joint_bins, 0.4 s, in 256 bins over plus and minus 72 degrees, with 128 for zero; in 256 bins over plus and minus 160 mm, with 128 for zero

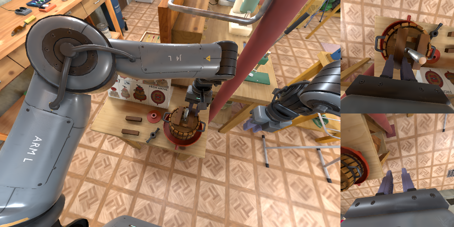R joints 135 43 -131 112 -72 27 -28, 458 -268 204, 0 0 -100, -1 -100 0, 26. L joints 118 -5 -119 72 -73 47 160, 488 -29 184, -20 1 -98, 7 100 0, 22. Torso joints 552. Base. Camera 222 15 645, 45 11 -89, 24 -97 0

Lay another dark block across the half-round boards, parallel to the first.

128 128 128 128 128 128 128 71 126 128 128 128 129 126 129 0 128 128 128 128
